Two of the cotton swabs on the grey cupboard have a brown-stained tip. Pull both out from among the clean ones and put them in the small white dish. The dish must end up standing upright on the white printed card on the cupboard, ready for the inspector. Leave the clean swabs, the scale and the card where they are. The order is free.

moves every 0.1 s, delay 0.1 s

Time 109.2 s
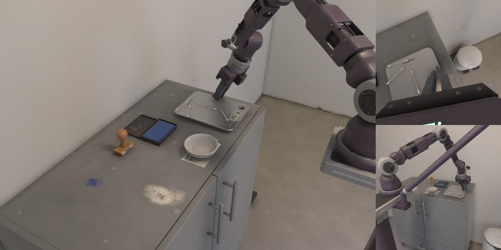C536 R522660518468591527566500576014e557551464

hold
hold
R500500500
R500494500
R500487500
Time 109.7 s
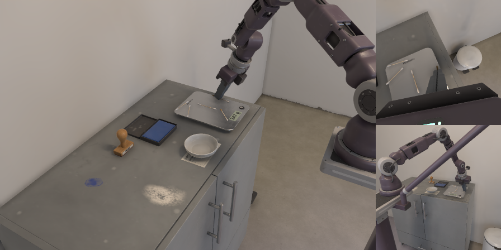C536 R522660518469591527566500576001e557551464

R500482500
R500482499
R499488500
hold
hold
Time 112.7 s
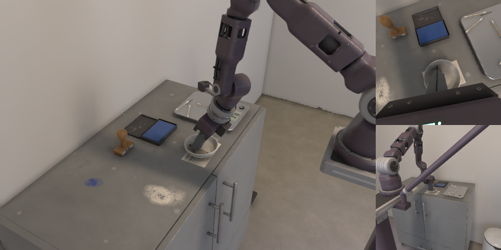C536 R501661449466591524557500582002e529539429

hold
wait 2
R500491501
R501482503
R505474509500503500500
R510471519500507500500
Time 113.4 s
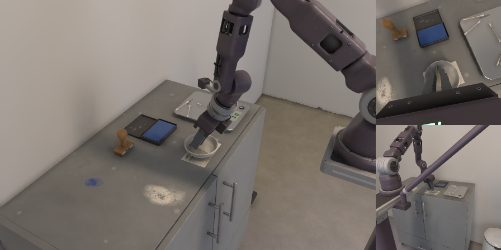C536 R501658450466591524557500582014e530536428

R518478535499516499500
R525489548499525499500
R528496555499531499500
R529499555500532499500
R527500551500529499500
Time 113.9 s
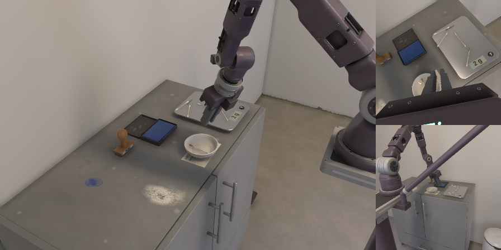C536 R511649468475591532580501560014e535530426

R524500544500525499500
R520501537500518499500
R516501531501510500500
R512503524501505500500
R509503517
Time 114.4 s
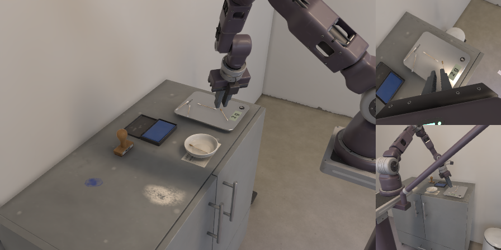C536 R522649489489592538596500526014e530537429

hold
R502501503
hold
hold
hold
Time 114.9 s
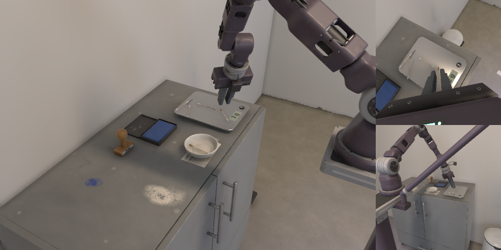C536 R524650494490592538597500525014e531539432

R500507500
R500514500
R500517501
R500517501500501500500
R500515500
R500512500
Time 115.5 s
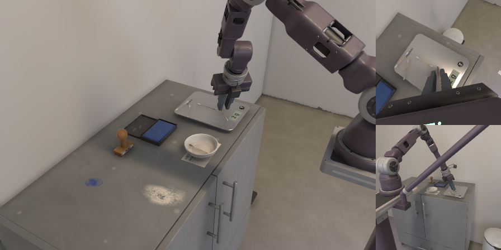C536 R524656494490592538597500524014e530543436

R500508500
R500506500
hold
hold
hold
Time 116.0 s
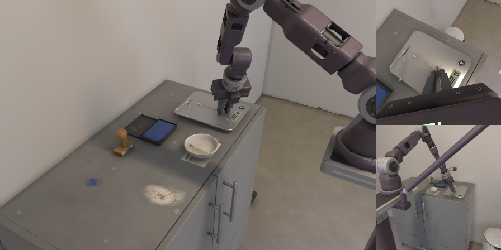C536 R524660494490592539597500524014e530545438

R500501500500500500486
hold
hold
hold
R500497500
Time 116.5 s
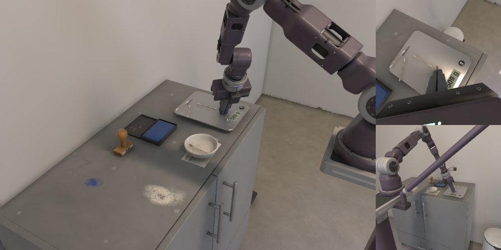C536 R524660494490592539597500524001e530545438

R500491500
R500484500
R500481500
R500485500
hold
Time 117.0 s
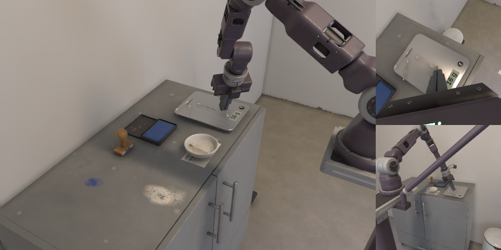C536 R524655494490592539597500524001e531542435

R500498500
hold
R500500500
R500499499
R499490497
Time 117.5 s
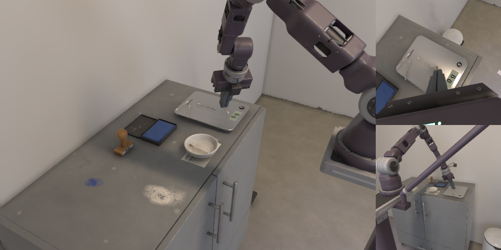C536 R524653494490592539597500524001e531541434

R496482493500498500500
R490485480500493500500
R483493466500488500500
R478498457500484500500
R476499454500482500500
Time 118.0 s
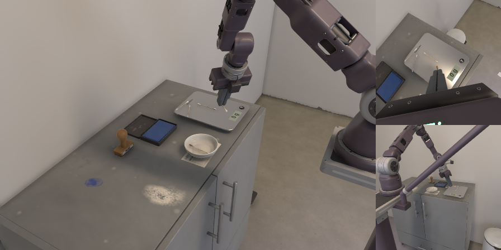C536 R521648486487592538595500532001e532535428

R476500453499481500500
R476500452499481500500
R476500453500481500500
R477503455500483500500
R483512466499488500500
